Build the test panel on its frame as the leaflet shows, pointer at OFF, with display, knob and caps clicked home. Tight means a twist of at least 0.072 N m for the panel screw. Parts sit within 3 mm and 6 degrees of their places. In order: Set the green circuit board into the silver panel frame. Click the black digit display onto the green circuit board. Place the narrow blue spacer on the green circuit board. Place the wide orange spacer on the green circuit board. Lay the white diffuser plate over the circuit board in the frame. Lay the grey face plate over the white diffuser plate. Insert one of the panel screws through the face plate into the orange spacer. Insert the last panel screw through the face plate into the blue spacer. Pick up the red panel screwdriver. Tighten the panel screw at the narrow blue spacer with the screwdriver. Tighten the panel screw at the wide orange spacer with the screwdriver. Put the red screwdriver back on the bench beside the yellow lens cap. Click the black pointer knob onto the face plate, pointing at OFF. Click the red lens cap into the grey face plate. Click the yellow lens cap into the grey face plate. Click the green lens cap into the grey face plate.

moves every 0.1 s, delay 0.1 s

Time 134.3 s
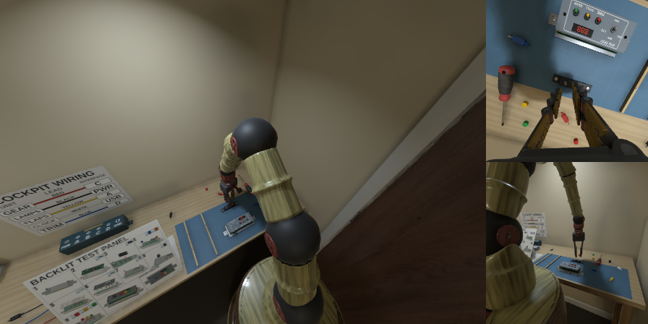C545 R482714383500600500434500425019e508560326

hold
R502498500500506500500
R502498500500514500500
R504498501500524500500
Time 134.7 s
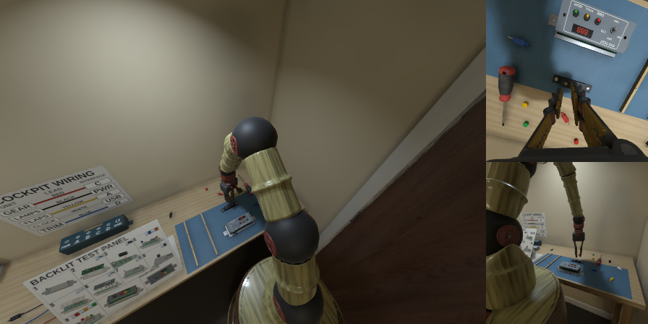C545 R483714383500600500432500426018e508560326

R505500501500531500500
R505504501500530500500
R504510500500524500500
R503514500500514500500
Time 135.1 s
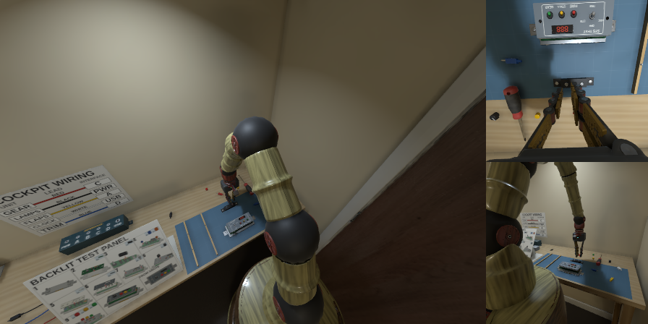C545 R484714384500600500410500456018e509561327

R502515500
R501512500
R501508499
R501503499
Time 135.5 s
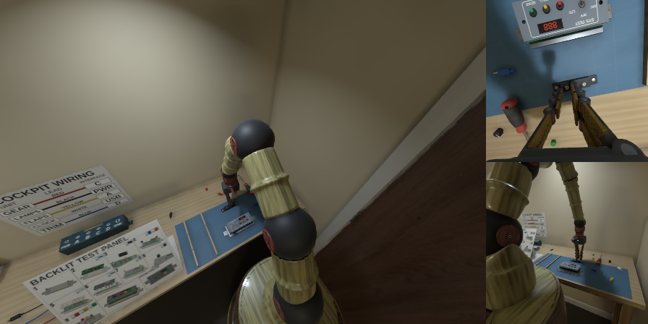C545 R484720384500600499405500468018e508564330

hold
hold
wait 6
R501499499501500500489
hold
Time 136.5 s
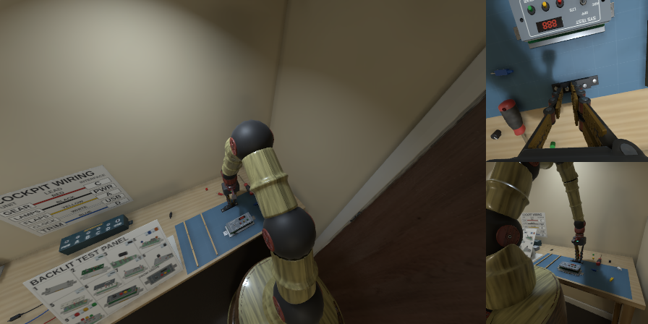C545 R484722384500600500405500467018e507565330

hold
hold
hold
hold
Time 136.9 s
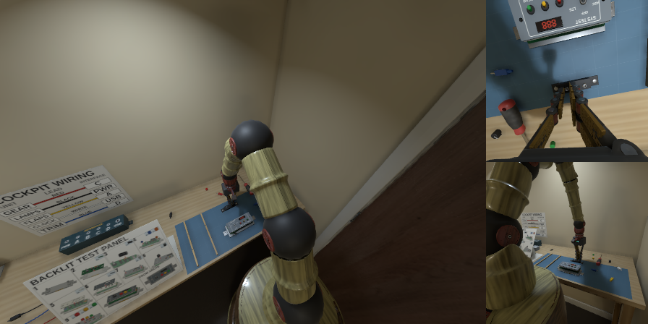C545 R484722384500600501405500467009e507565330

hold
R502498500500501500497
hold
hold
hold
